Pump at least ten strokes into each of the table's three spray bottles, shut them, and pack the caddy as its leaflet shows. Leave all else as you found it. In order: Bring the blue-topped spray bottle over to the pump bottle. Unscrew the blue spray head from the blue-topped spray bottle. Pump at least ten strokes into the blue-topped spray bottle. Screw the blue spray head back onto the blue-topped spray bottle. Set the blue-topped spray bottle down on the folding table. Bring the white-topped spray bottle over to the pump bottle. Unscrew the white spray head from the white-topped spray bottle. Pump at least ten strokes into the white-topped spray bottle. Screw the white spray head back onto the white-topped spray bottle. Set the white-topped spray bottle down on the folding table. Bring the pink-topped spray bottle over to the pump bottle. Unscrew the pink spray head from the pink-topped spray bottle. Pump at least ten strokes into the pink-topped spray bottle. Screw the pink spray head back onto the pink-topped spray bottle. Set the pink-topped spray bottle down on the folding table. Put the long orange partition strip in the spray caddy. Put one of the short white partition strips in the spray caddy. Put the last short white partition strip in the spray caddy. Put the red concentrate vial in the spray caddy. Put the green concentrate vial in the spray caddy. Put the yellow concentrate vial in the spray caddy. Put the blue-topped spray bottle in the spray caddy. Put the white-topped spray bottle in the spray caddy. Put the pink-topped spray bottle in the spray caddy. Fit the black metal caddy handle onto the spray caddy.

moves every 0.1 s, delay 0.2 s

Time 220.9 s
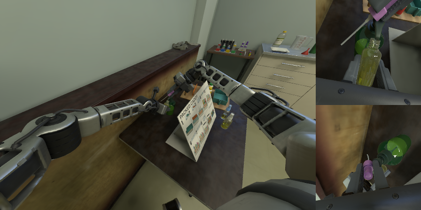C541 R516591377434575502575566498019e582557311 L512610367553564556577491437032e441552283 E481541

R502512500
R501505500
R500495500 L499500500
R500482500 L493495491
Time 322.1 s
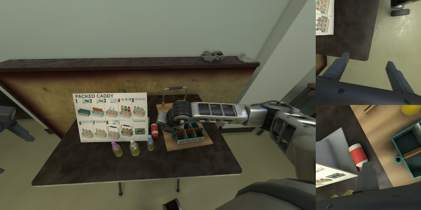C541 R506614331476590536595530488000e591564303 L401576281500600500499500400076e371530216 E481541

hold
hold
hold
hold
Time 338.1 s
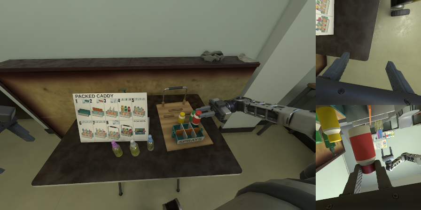C541 R548596339402514485515500401026e612556284 L401576281500600500499500400076e371530216 E481541

hold
hold
hold
hold
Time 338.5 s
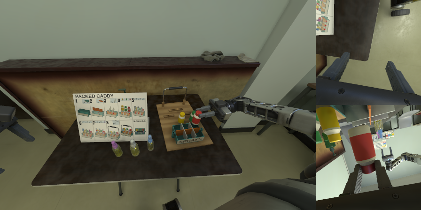C541 R548596339402514485515500401026e612556284 L401576281500600500499500400076e371530216 E481541

hold
hold
hold
hold
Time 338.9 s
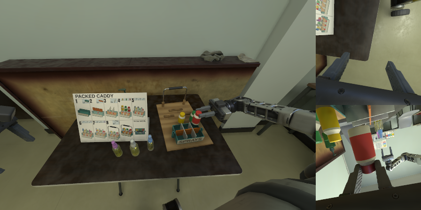C541 R548596339402514485515500401026e612556284 L401576281500600500499500400076e371530216 E481541

hold
hold
hold
hold
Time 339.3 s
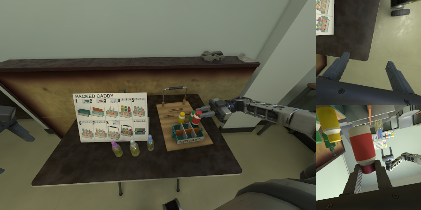C541 R548596339402514485515500401026e612556284 L401576281500600500499500400076e371530216 E481541

hold
R500506500
R500513500500501500500
R500519499
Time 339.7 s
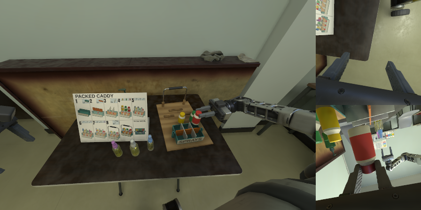C541 R548596339402514485515500401026e612556284 L401576281500600500499500400076e371530216 E481541

R500521500
R500523500
R500524500
R500520500
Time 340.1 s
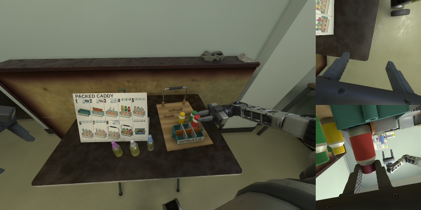C541 R548604339402514486514500401026e610560285 L401576281500600500499500400076e371530216 E481541

R500514500
R500508500
hold
hold
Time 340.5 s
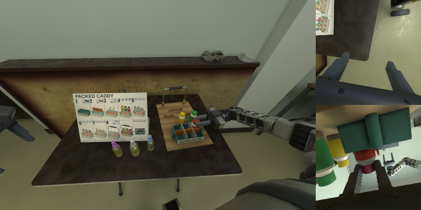C541 R548612339402514486514500401026e606566286 L401576281500600500499500400076e371530216 E481541

hold
hold
R500501500500500500513
hold
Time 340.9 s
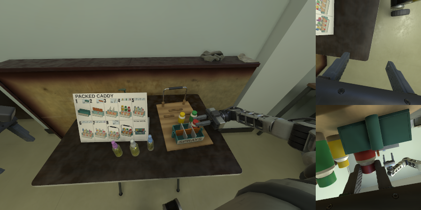C541 R548612339402514486514500401026e606566286 L401576281500600500499500400076e371530216 E481541

hold
hold
hold
hold
